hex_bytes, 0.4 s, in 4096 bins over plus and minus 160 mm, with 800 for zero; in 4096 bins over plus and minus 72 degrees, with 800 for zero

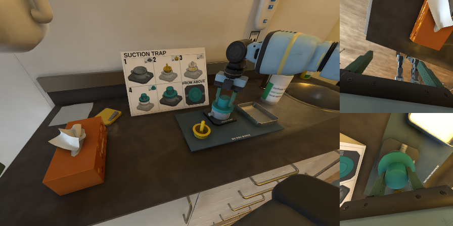R 241 314 483, -1 100 0, 81 1 -58, 47. L -351 207 88, 0 100 0, 92 0 40, 110. Base. Camera 1308, 0 62 79, 100 0 0

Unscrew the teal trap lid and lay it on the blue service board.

7FC7FF7DB801800699A8F800800800800800800000800800800
